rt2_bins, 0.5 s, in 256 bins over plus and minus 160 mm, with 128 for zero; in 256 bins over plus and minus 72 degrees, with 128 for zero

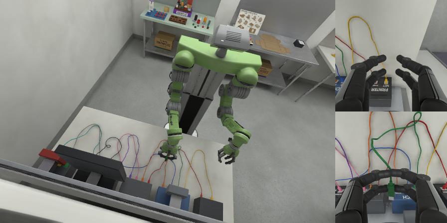R 535 -138 158, 12 0 -99, 0 100 0, 0, tips 18 -6 129, 18 4 131, -18 11 128, -18 -13 129. L 451 241 151, 24 0 -97, 0 100 0, 22, tips 19 19 147, 18 -19 146, -18 -19 146, -18 19 147. Base. Camera 894 -186 1124, -59 -2 -81, -23 96 14

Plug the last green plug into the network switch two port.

0 128 128 128 128 128 128 255 128 128 128 128 128 128 128 128 128 128 128 128 128 128 128 128 128 128 211 128 128 128 128 128 128 128 128 128 128 128 128 128 142 128
